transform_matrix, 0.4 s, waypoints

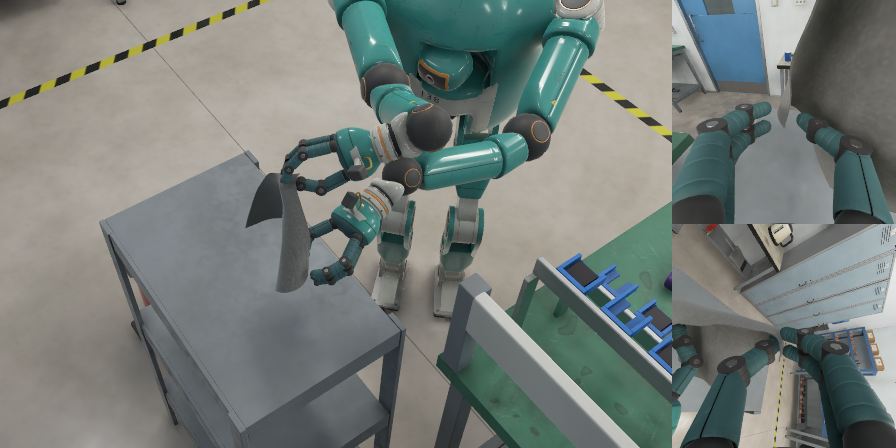R 672 -248 1217, 26 -89 -36, -23 -42 88, 0, tips 0 -9 148, 12 3 146, -12 5 146. L 735 -206 1063, 79 -56 -25, -59 -80 -7, 28, tips 0 23 145, 12 -22 147, -12 -22 147. Camera 1505 -39 2152, -62 -10 -78, -17 99 1
right matrix: 0.940 -0.226 0.257 0.672 0.143 -0.423 -0.895 -0.248 0.311 0.878 -0.365 1.217; gripper: 0.000; thumb: 0.000 -0.009 0.148; index: 0.012 0.003 0.146; middle: -0.012 0.005 0.146
left matrix: 0.158 -0.594 0.789 0.735 -0.206 -0.801 -0.562 -0.206 0.966 -0.073 -0.249 1.063; gripper: 0.028; thumb: 0.000 0.023 0.145; index: 0.012 -0.022 0.147; middle: -0.012 -0.022 0.147

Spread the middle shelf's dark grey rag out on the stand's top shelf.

right matrix: 0.939 -0.227 0.257 0.672 0.143 -0.422 -0.895 -0.248 0.311 0.878 -0.364 1.217; thumb: 0.000 0.011 0.138; index: 0.012 -0.005 0.142; middle: -0.012 -0.005 0.142
left matrix: 0.142 -0.595 0.791 0.754 -0.200 -0.800 -0.566 -0.217 0.969 -0.078 -0.233 1.063; gripper: 0.012; thumb: 0.000 0.015 0.145; index: 0.012 -0.014 0.147; middle: -0.012 -0.014 0.147
